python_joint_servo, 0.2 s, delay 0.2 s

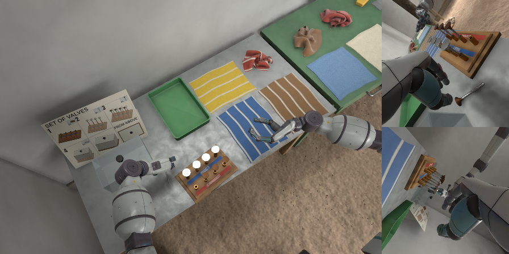R joints 91 69 -60 107 -13 31 2, 797 -222 174, 88 47 -1, -47 88 0, 41, tips 21 27 153, 30 88 155, 6 89 154. L joints 145 35 -128 62 -18 64 68, 920 231 102, 30 -14 -95, 30 95 -4, 25, tips 21 -35 154, 30 -81 155, 6 -81 154. Torso joints 291. Base. Camera 526 261 1268, 37 -20 -91, -58 -81 -6
right.servo_j([1.588, 1.205, -1.048, 1.860, -0.235, 0.535, 0.035])
right.gripper.move(0.041)
right.move_thumb(0.021, 0.027, 0.153)
right.move_index(0.030, 0.088, 0.155)
right.move_middle(0.006, 0.089, 0.154)
left.servo_j([2.529, 0.616, -2.240, 1.079, -0.313, 1.116, 1.181])
left.gripper.move(0.025)
left.move_thumb(0.021, -0.035, 0.154)
left.move_index(0.030, -0.081, 0.155)
left.move_middle(0.006, -0.081, 0.154)
torso.move(0.291)
base.move(0.000, 0.000, 0.000)

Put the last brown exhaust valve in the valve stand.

right.servo_j([1.590, 1.206, -1.048, 1.861, -0.235, 0.536, 0.036])
left.servo_j([2.419, 0.521, -2.184, 0.888, -0.415, 1.318, 1.342])
